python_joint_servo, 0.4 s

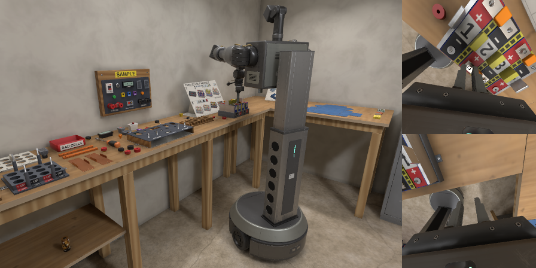R joints 106 38 -118 109 -69 7 -44, 501 -290 1033, 0 0 -100, 38 -92 0, 27. L joints 96 -7 -110 88 -69 6 59, 470 -32 984, 0 0 -100, 81 -59 0, 14. Torso joints 838. Base. Camera -1140 1154 1321, 84 -44 -30, -46 -89 0
right.servo_j([1.855, 0.671, -2.060, 1.897, -1.208, 0.113, -0.770])
right.gripper.move(0.027)
left.servo_j([1.668, -0.114, -1.928, 1.545, -1.205, 0.107, 1.026])
left.gripper.move(0.014)
torso.move(0.838)
base.move(0.000, 0.000, 0.000)

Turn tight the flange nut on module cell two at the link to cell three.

right.servo_j([1.860, 0.671, -2.058, 1.898, -1.211, 0.118, -0.769])
left.servo_j([1.652, -0.111, -1.917, 1.534, -1.218, 0.096, 2.048])
torso.move(0.835)
